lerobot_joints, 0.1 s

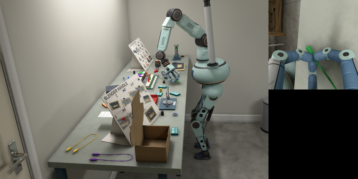R joints -35 38 117 42 47 26, 208 324 889, -53 28 -80, 71 -37 -60, 4, tips 0 -9 130, 10 4 131, -9 3 132. Torso joints 306. Base. Camera 45 2482 1629, 22 -91 -34, -97 -21 -9
{"j1.pos": -35.1, "j2.pos": 38.4, "j3.pos": 117.2, "j4.pos": 42.3, "j5.pos": 46.6, "j6.pos": 26.2, "grip.pos": 3, "thumb_x.pos": 0.0, "thumb_y.pos": -9.2, "thumb_z.pos": 130.4, "index_x.pos": 9.8, "index_y.pos": 4.1, "index_z.pos": 131.3, "middle_x.pos": -9.0, "middle_y.pos": 3.2, "middle_z.pos": 131.6, "t1.pos": 305.8, "forward.pos": 0.0, "left.pos": 0.0, "turn_left.pos": 0.0}

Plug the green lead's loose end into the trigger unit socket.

{"j1.pos": -35.2, "j2.pos": 37.0, "j3.pos": 117.4, "j4.pos": 41.5, "j5.pos": 47.6, "j6.pos": 27.4, "grip.pos": 0, "thumb_x.pos": 0.0, "thumb_y.pos": -5.2, "thumb_z.pos": 128.4, "index_x.pos": 0.8, "index_y.pos": 1.1, "index_z.pos": 126.3, "middle_x.pos": 0.0, "middle_y.pos": 0.2, "middle_z.pos": 125.6, "t1.pos": 305.8, "forward.pos": 0.0, "left.pos": 0.2, "turn_left.pos": 0.0}
